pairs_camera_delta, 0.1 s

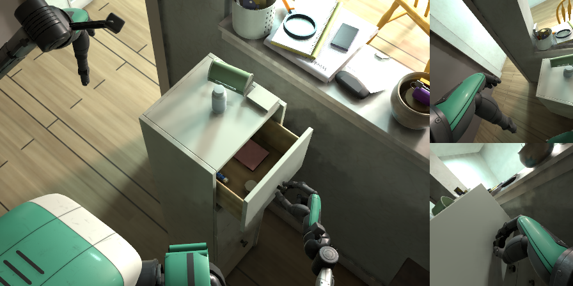R 183 125 1327, -73 -41 55, 65 -66 38, 17, tips 16 29 124, 24 59 125, 6 63 125, -10 41 57, -21 41 52. L -245 -169 958, 1 50 87, 8 87 -49, 96, tips 15 12 123, 21 -106 124, 4 -106 125, -13 -107 122, -28 -104 102. Camera 1274, 0 -49 -87

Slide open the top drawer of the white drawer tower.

R: position x=+35 y=+25 z=-14 rotation rx=+0.1 ry=-0.2 rz=+0.1 grip=-17 thumb thumb_x=+3 thumb_y=+27 thumb_z=-10 index index_x=-2 index_y=-12 index_z=-4 middle middle_x=-1 middle_y=-15 middle_z=-7 ring ring_x=-1 ring_y=+2 ring_z=-1 little little_x=+0 little_y=+0 little_z=+0 | L: position x=+0 y=+0 z=+0 rotation rx=+0.1 ry=+0.0 rz=+0.0
